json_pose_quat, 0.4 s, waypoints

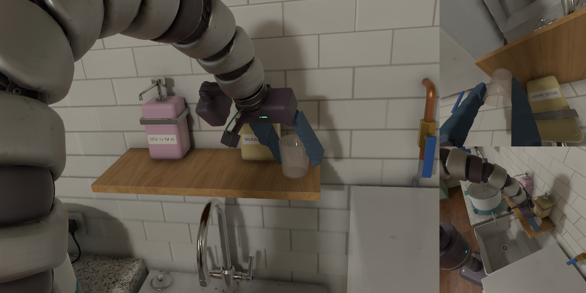R 610 324 49, 50 16 -85, -45 89 -9, 66. Camera 139 -251 406, 44 80 -40, 85 -52 -10
{"arm": {"position": [0.610, 0.324, 0.049], "rotation": [0.270, -0.236, 0.933, 0.019], "gripper": 0.066}}

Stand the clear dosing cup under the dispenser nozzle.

{"arm": {"position": [0.604, 0.322, 0.061], "rotation": [0.268, -0.236, 0.934, 0.018], "gripper": 0.056}}
